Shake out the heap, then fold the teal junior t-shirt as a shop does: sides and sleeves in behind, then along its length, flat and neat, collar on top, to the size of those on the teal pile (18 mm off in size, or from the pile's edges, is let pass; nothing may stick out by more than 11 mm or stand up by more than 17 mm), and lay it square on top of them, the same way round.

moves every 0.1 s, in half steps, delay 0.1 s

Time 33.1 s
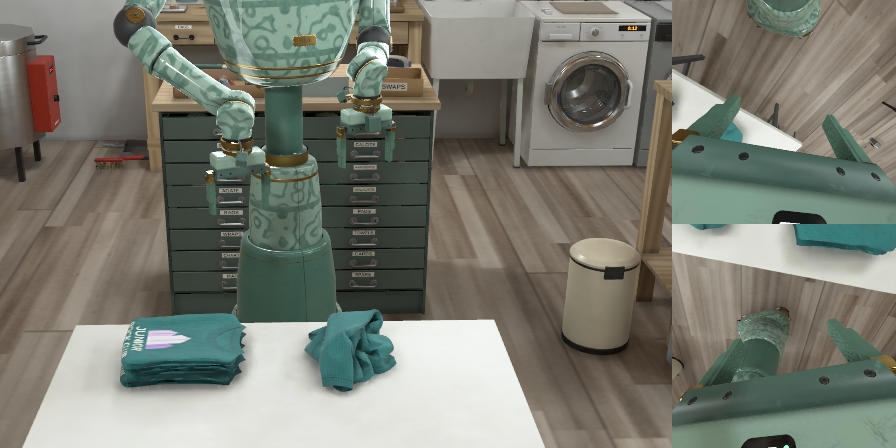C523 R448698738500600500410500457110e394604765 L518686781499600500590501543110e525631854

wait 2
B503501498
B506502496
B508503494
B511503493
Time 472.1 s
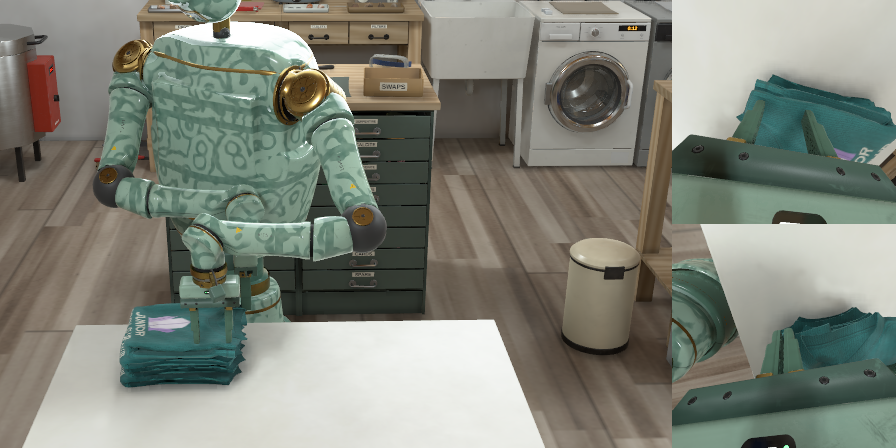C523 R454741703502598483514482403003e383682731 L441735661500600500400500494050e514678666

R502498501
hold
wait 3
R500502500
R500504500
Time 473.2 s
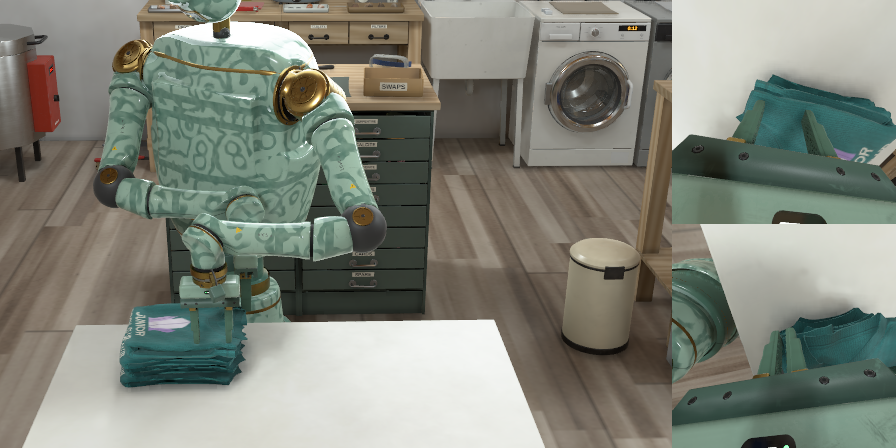C523 R454742703502598483514483403013e384682732 L441735661500600500400500494050e514678666

hold
R500500500500500500497
hold
R500500500500500500511
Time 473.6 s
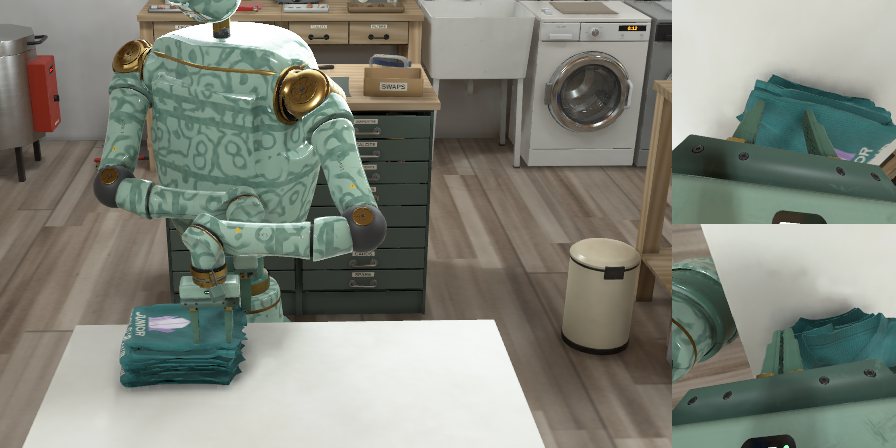C523 R454742703502598483514483403002e384682732 L441735661500600500400500494050e514678666

R499498504
R498498506502500501515
R497500510
R499500512502500499508
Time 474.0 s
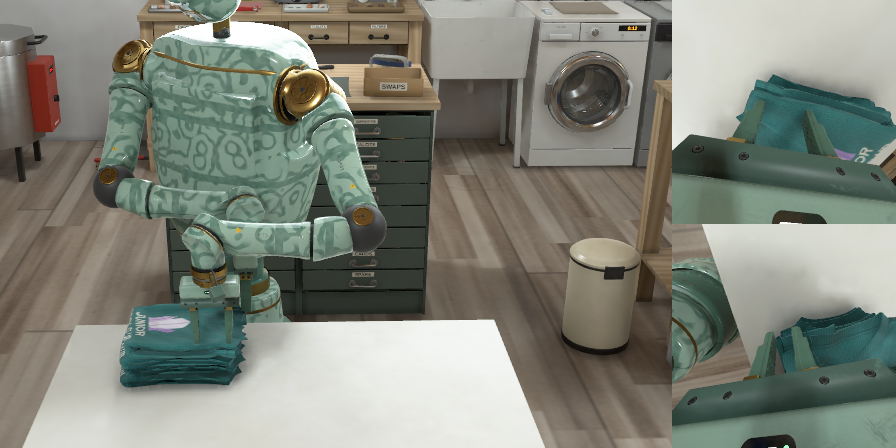C523 R453742704502599483514483402022e383682732 L441735661500600500400500494050e514678666

R499500512504500499500
R499500510504500501507
R502498507504500501500
R509494506504502501506
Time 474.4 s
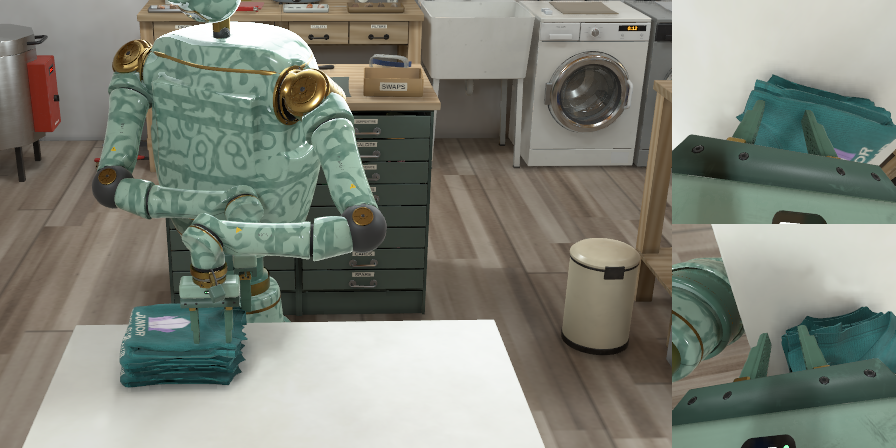C523 R453742706502599486514485402037e383683732 L441735661500600500400500494050e514678666

R512490503504504501500
R514488504502504501507
R514488504502504501500
R510488503504502501504
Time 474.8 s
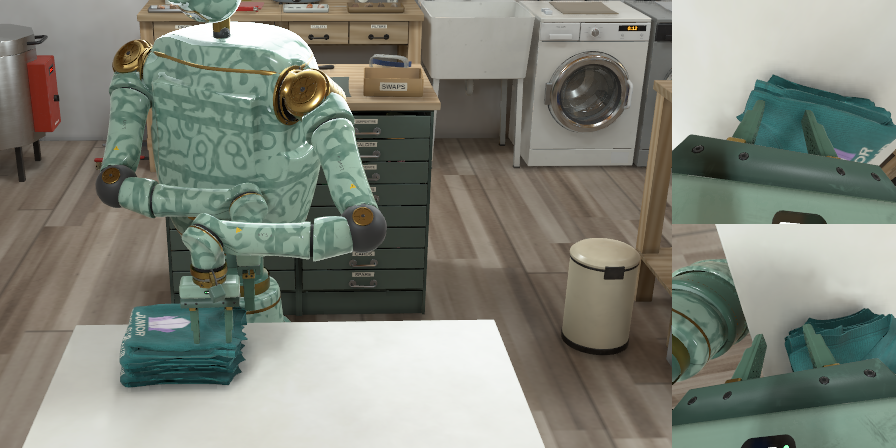C523 R455740707501599488512488401050e385682731 L441735661500600500400500494050e514678666

R504490499504502501500
R501490496502504499504
R499492496502504499500
R498492491502502501504
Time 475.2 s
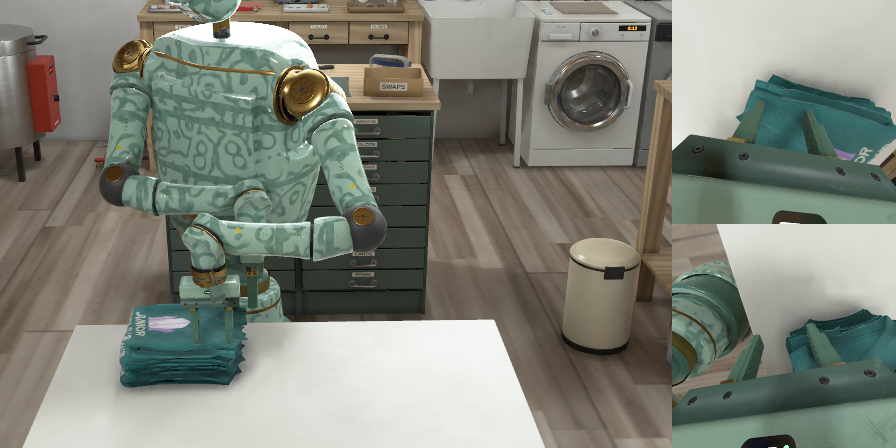C523 R457738707501600490510490401058e387681730 L441735661500600500400500494050e514678666

R497492489502502501500
R495492486502504501504
R494492484502504501500
R492492483502502501500
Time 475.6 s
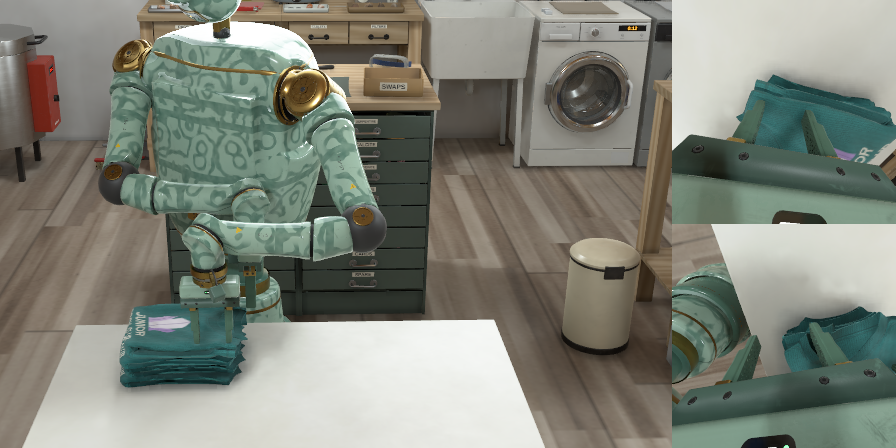C523 R456736704501600492508492401066e387680729 L441735661500600500400500494050e514678666

R494496490
hold
hold
hold
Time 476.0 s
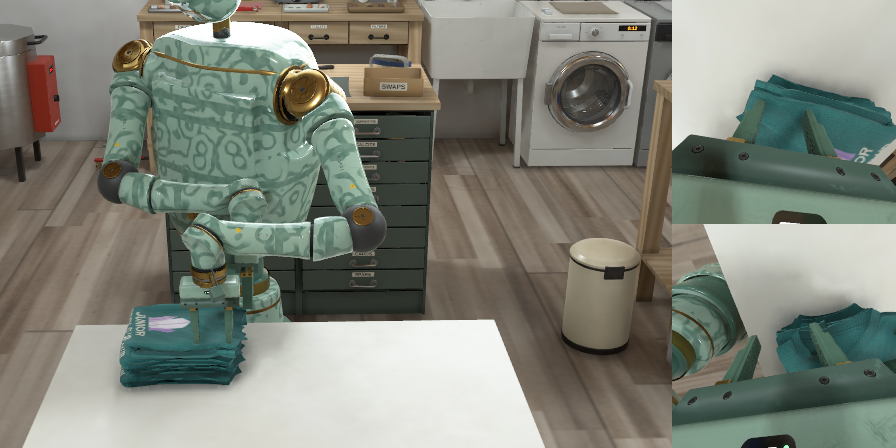C523 R455736702500600493507493400066e387679728 L441735661500600500400500494050e514678666

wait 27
R500500500500500500497 L499498502
R501506496504500501500 L498498506
R500514492506500500500 L497498512
R500516492506500500500 L497498512
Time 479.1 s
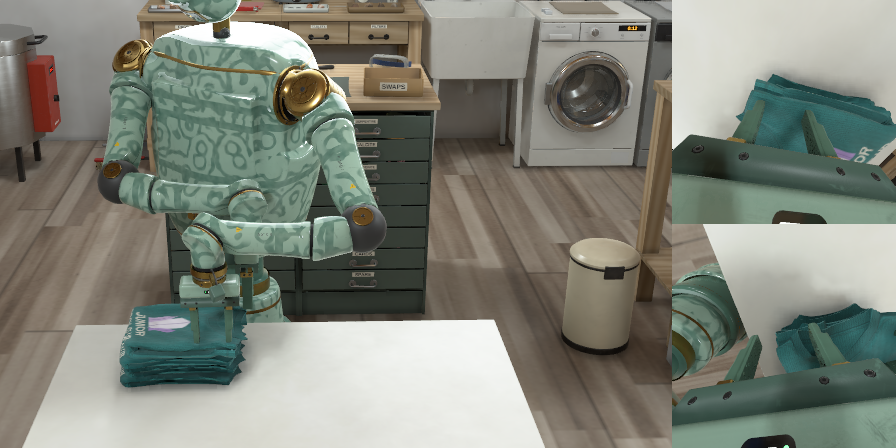C523 R455736702500600494507494400063e387679728 L441735661500600500400500494050e514678666

R500514494506500500496 L499498510
R502512494 L500498508
R502512494504500501500 L500500506
R501510496e504490493
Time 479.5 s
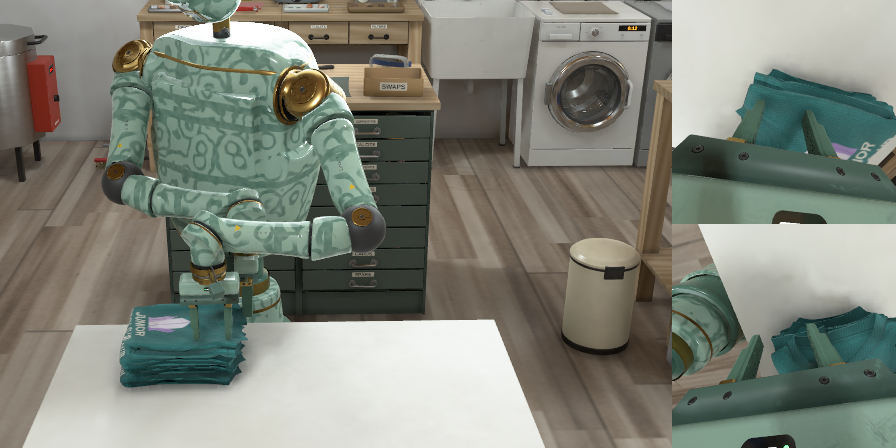C523 R455740700500600498507498400059e389679729 L440735663500600500400500494050e513678666

R499510498e500486492 L499504502
R498508499e499492496 L500506500
R500506500500502500497 L500508500
R500504500 L499506502
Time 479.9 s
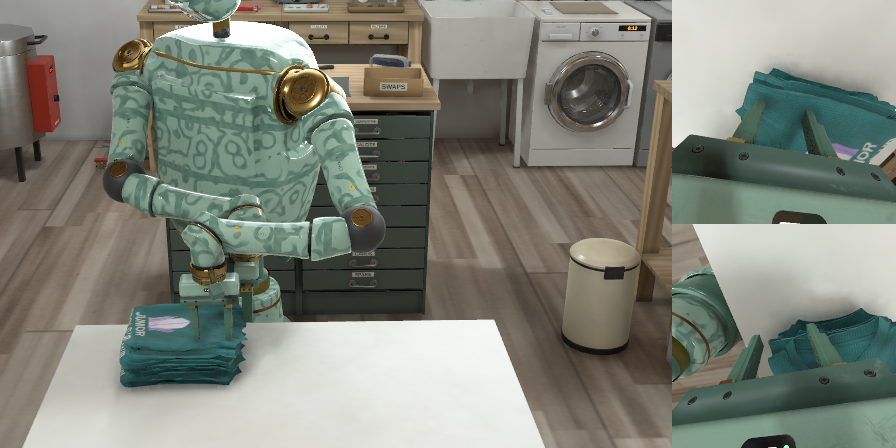C523 R455742699500600500507500400059e390678728 L440736663500600500400500494050e513679666

R500504500 L499504502
hold
hold
hold
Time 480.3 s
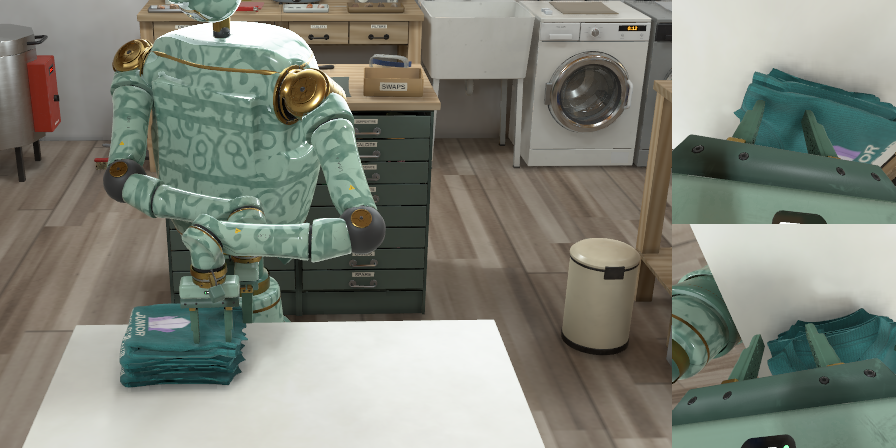C523 R455742699500600499506499400056e390678728 L440737664500600500400500494050e513679667

R501502498 L501500498
R499500496 L499500496
R498500493 L500500494
R498502491e500490492 L500498494
